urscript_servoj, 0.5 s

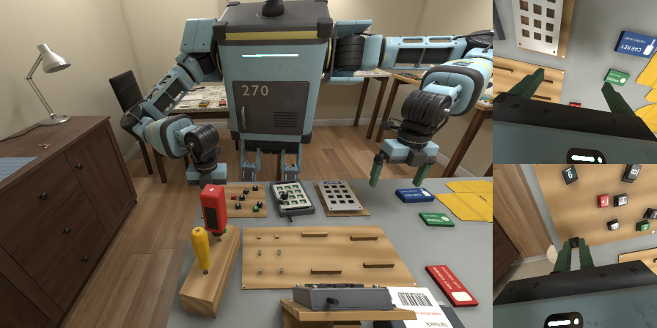R joints 65 36 -67 113 57 -97 58, 397 -150 44, 1 1 -100, -17 99 1, 15. L joints 125 79 -124 128 82 -74 59, 345 370 127, 1 -1 -100, -17 99 -1, 110. Torso joints 475. Base. Camera 901 62 510, -83 -16 -53, -17 98 -3
servoj([1.1298, 0.6333, -1.1772, 1.9703, 0.9998, -1.6882, 1.0090]) # right
rq_move(219) # right
servoj([2.1762, 1.3789, -2.1677, 2.2296, 1.4273, -1.2907, 1.0226]) # left
rq_move(0) # left
set_torso([0.475])
set_base([0.000, 0.000, 0.0000])

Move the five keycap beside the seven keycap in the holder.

servoj([1.2509, 0.3811, -1.3106, 1.9688, 1.0321, -1.7702, 1.2345]) # right
rq_move(226) # right
servoj([2.1729, 1.3767, -2.1698, 2.2279, 1.4260, -1.2878, 1.0234]) # left
